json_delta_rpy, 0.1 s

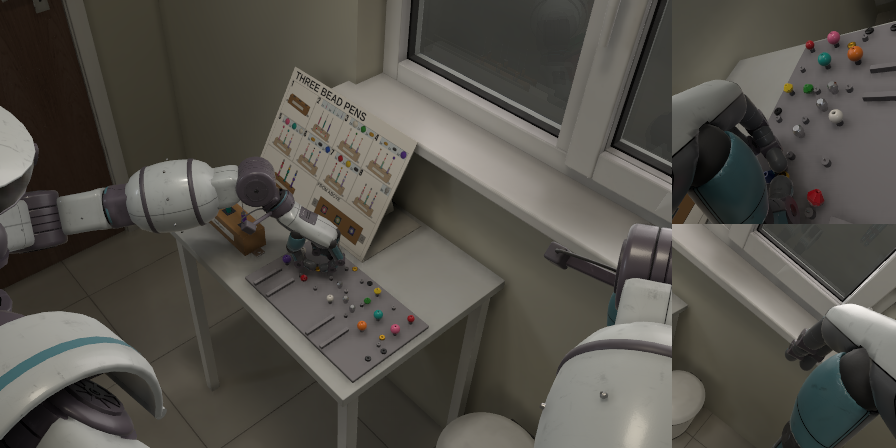R 594 -582 1175, -1 0 -100, 100 0 -1, 119, tips 21 -14 152, 30 130 154, 6 130 155. L 769 59 743, 3 -5 -100, -53 85 -6, 0, tips 24 -44 133, 28 -71 135, 9 -55 80. Base. Camera -16 -640 1823, 57 47 -67, 64 -77 0

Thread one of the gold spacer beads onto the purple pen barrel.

{"left": {"position": {"x": -0.8, "y": 11.9, "z": 15.1}}}
